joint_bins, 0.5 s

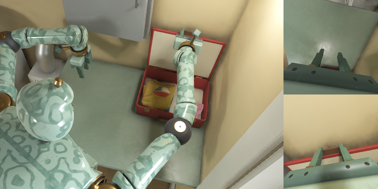R joints 108 12 -87 47 -126 23 26, 840 -56 352, 90 41 -16, 41 -91 2, 50. L joints 105 53 -77 112 143 -125 38, 467 235 191, 2 -5 -100, 92 39 0, 45. Torso joints 251. Base. Camera -27 -379 1114, 50 30 -81, 61 -79 8

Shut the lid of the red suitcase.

130 132 127 137 125 135 130 107 128 128 128 128 128 128 128 104 128 128 128 128
